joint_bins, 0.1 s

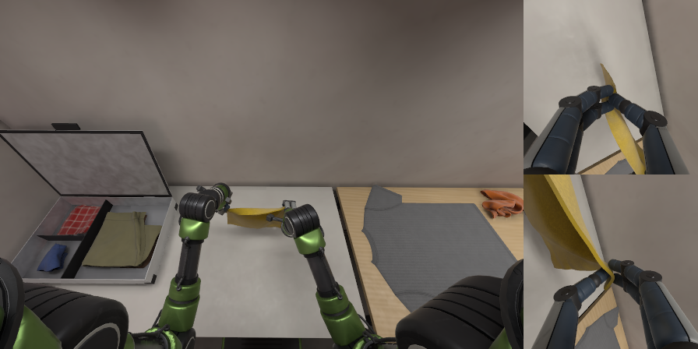R joints -24 -11 130 -1 -103 28, 482 -98 318, 82 0 -58, 57 -14 81, 0, tips 0 -9 146, 12 5 147, -12 7 148. L joints -9 -8 132 10 -71 161, 485 142 327, 25 0 -97, 86 -45 23, 0, tips 0 6 144, 12 -5 147, -12 -1 144. Torso joints 804. Base. Head 0 52. Camera 108 0 1003, 62 0 -79, 0 -100 0

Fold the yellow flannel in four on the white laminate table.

126 125 130 125 130 129 0 128 128 128 128 128 128 128 128 128 127 125 131 127 128 129 0 128 128 128 128 128 128 128 128 128 128 128 128 128 128 128
